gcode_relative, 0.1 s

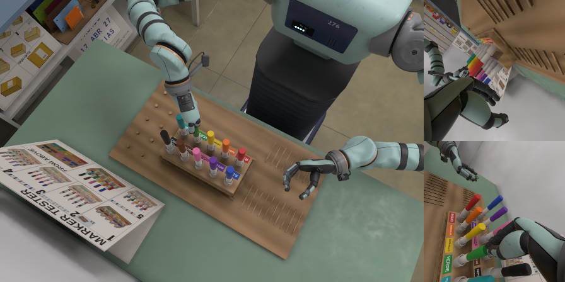R 517 -143 189, -1 0 -100, 66 75 0, 0, tips 12 37 104, 18 43 106, 3 43 105. L 520 169 147, 100 0 1, 0 100 7, 26, tips 13 -20 105, 18 -59 105, 4 -59 106. Base. Camera 747 77 922, -28 -20 -94, -54 84 -2

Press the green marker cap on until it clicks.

T1 G91 G1 X0.3 Y-11.4 Z1.8
T2 G91 G1 X0.0 Y0.0 Z0.0 A0.0 B0.0 C0.0 S26.7
